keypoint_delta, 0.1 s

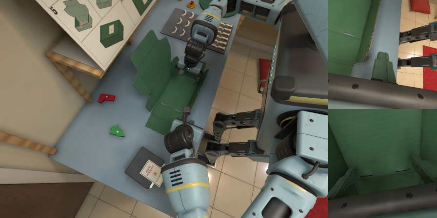R 155 703 511, -1 100 0, -92 -1 38, 108. L 151 639 227, 39 74 55, 89 -14 -43, 0. Base. Camera 726, 4 91 41, 100 -5 0

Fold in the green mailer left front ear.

R499503499501500500501500500 L498532503500500500500500500 B500500500
